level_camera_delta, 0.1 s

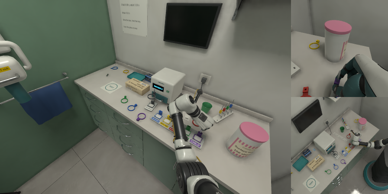R 346 551 420, 34 89 31, 69 -2 -72, 2, tips 15 34 124, 17 57 126, 7 45 62, -10 43 56, -22 41 51. Base. Camera 669, 0 64 77, 100 0 0

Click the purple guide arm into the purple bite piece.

R500505500500500500498t501510497i501490496m500500500r500500500l500500500 B500500500
